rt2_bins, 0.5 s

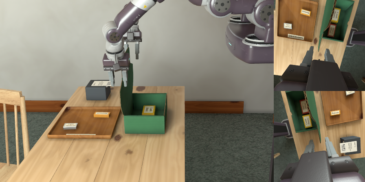R 576 -190 1037, 0 30 -95, 100 -2 0, 40. L 588 172 1040, 0 -30 -95, -100 1 0, 40. Base. Camera 373 1487 1520, 10 -93 -36, -99 -9 -5

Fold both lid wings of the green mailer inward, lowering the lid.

0 129 138 94 129 129 127 168 129 115 95 127 128 127 163 128 128 128
